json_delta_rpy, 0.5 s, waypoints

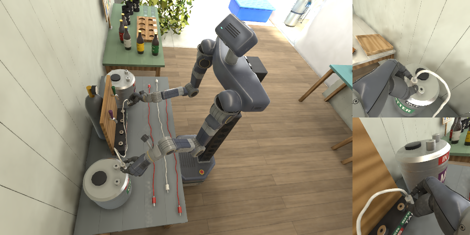R 572 -159 893, 70 26 -66, 35 -94 0, 5, tips 16 34 124, 15 63 125, 7 45 62, -10 43 56, -22 42 50. L 562 375 1071, 68 -33 -66, -44 -90 0, 6, tips 18 -33 124, 15 -63 125, 7 -45 62, -10 -43 56, -22 -42 51. Base. Camera 458 699 1913, -17 -57 -80, -98 12 13

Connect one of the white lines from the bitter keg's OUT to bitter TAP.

{"right": {"position": {"x": 44.5, "y": 17.8, "z": -14.2}, "rotation": {"roll": 0.7, "pitch": 1.3, "yaw": 0.0}, "grip": 0.00, "thumb": {"thumb_x": 1.3, "thumb_y": 18.1, "thumb_z": -6.5}, "index": {"index_x": 2.7, "index_y": -16.8, "index_z": -5.8}, "ring": {"ring_x": -0.3, "ring_y": -0.5, "ring_z": -0.2}, "little": {"little_x": 0.6, "little_y": -0.7, "little_z": 0.5}}, "left": {"position": {"x": 40.7, "y": -22.1, "z": -16.4}, "rotation": {"roll": 1.6, "pitch": 0.0, "yaw": -0.1}, "grip": 0.00, "thumb": {"thumb_x": 0.0, "thumb_y": -17.0, "thumb_z": -6.0}, "index": {"index_x": 2.1, "index_y": 14.9, "index_z": -4.9}, "middle": {"middle_x": 0.0, "middle_y": -0.1, "middle_z": 0.0}, "ring": {"ring_x": -0.1, "ring_y": -0.3, "ring_z": -0.2}, "little": {"little_x": 0.4, "little_y": 0.0, "little_z": 0.0}}}
